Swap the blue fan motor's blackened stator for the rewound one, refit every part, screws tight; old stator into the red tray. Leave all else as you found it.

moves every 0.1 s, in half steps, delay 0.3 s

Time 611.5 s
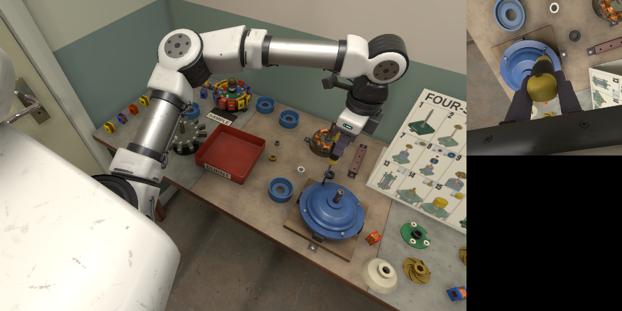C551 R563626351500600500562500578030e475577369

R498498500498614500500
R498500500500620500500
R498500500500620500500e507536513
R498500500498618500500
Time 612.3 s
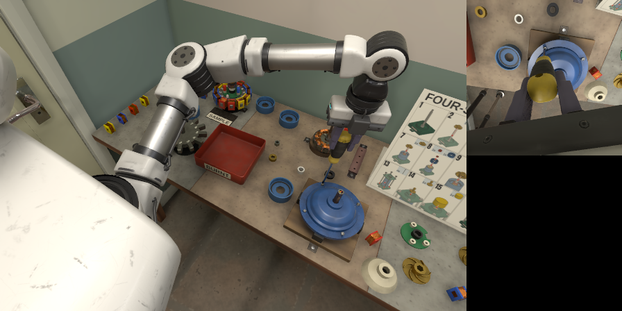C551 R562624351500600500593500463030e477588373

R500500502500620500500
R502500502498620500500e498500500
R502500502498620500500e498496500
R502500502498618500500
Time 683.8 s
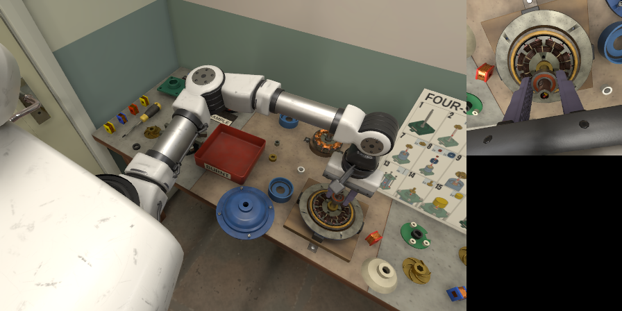C551 R564652333500600499416500554033e483599374

R500448500
R500448500
R500450500
R498466504
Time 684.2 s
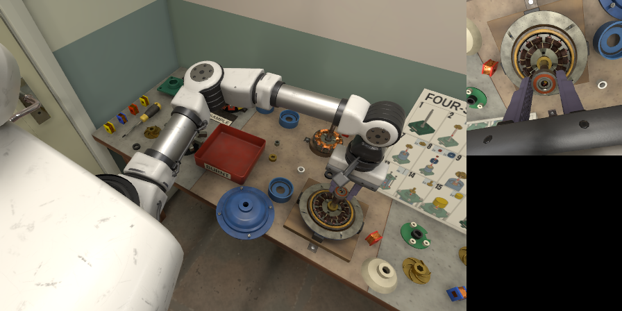C551 R564645333500600499416500555033e483595373

R494486526
R485484549
R475486577
R472490596
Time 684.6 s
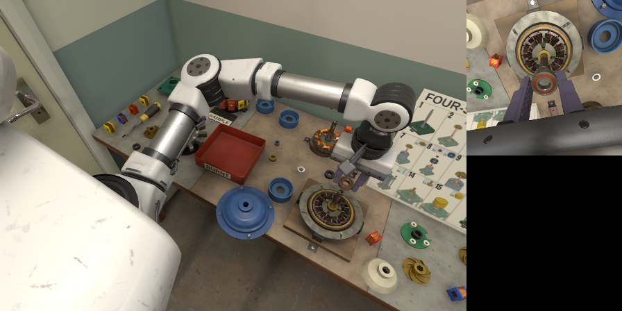C551 R564636335501600500416501555033e482592372

R469500604
R469502606
R469500604
R471502604
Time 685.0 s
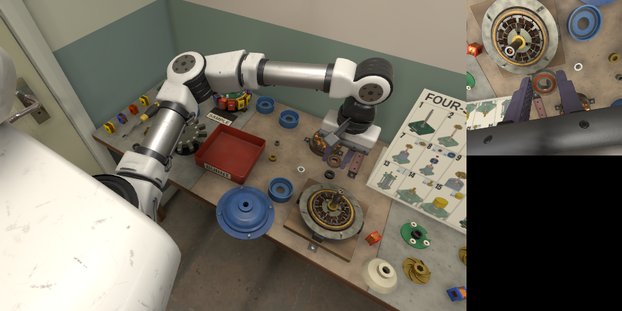C551 R559634353501600500416501555033e472593376

R471508604
R471520600
R474544586
R480570567
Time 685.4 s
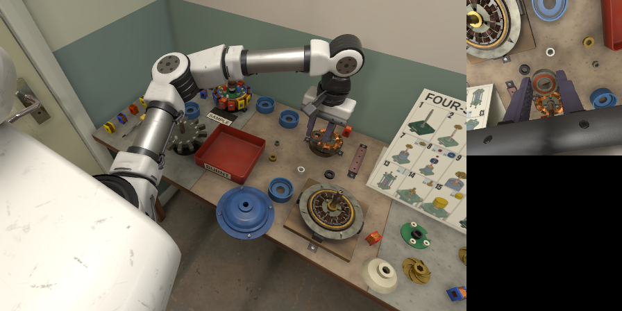C551 R552635378501600500416501555033e464595379

R487592541
R495602520
R500608504
R500606500
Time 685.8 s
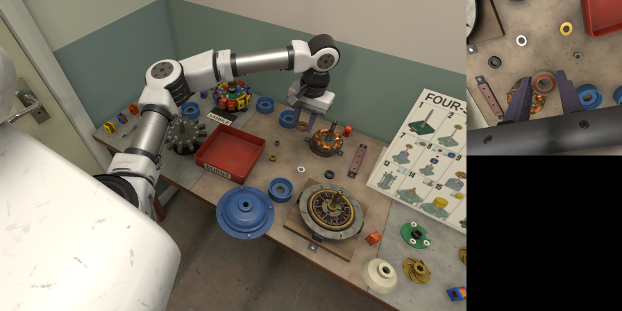C551 R549648390500600500416500554033e459602381

R500594498
R500576498500500500500
R500552498
R498532500
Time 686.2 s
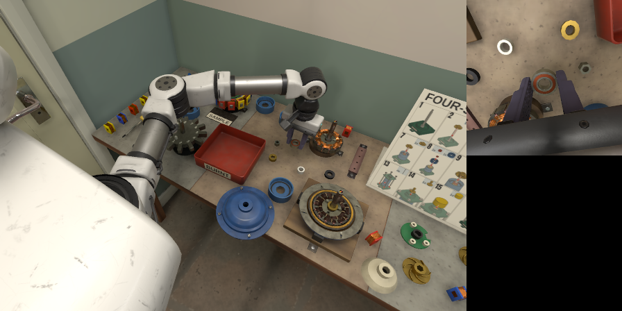C551 R549672390500600500416500554033e458613383

R500520500
R500516500
hold
hold
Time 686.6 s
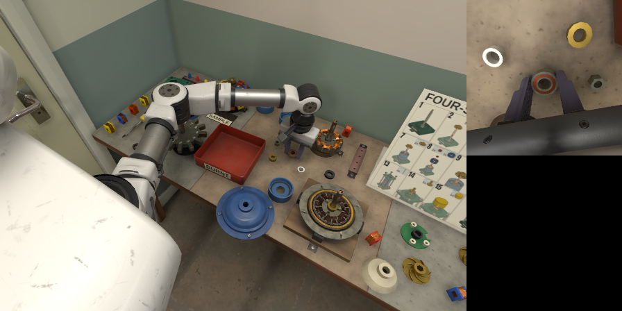C551 R549679390500600500416500554033e458617383

R500504500500500500512
hold
hold
hold
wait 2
